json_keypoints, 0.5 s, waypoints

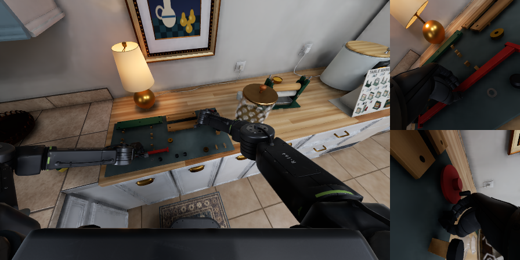R 664 -130 37, -3 -51 -86, 100 -6 0, 22, tips 13 22 105, 20 56 105, 6 56 105, -8 34 53, -17 33 48. L 460 291 29, 0 -1 -100, -98 -22 0, 10, tips 13 -28 105, 20 -51 106, 6 -51 105, -8 -34 53, -18 -33 48. Base. Head 0 52. Camera 131 2 663, 61 0 -79, 0 -100 0
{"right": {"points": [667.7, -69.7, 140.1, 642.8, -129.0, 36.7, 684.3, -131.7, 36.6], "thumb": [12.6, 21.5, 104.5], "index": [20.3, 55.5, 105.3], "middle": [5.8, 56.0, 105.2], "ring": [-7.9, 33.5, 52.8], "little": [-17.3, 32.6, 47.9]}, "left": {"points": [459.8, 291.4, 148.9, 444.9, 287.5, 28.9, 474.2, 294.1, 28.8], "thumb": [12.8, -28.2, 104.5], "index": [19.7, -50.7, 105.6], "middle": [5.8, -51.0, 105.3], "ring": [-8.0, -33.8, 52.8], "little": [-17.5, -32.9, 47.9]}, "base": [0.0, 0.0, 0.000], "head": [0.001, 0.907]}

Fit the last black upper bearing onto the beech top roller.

{"right": {"points": [651.3, -50.6, 201.3, 644.9, -112.1, 97.6, 671.3, -109.1, 97.6], "thumb": [14.7, 39.5, 99.6], "index": [19.0, 46.8, 102.8], "middle": [4.6, 47.8, 102.1], "ring": [-7.9, 33.5, 50.0], "little": [-17.1, 32.6, 44.6]}, "left": {"points": [457.8, 286.6, 202.9, 448.2, 285.0, 82.9, 467.8, 288.9, 82.9], "thumb": [14.7, -45.0, 98.2], "index": [18.0, -40.6, 101.8], "middle": [4.5, -41.1, 101.4], "ring": [-8.0, -33.7, 49.9], "little": [-17.4, -33.0, 45.1]}, "base": [0.0, 0.1, 0.000]}
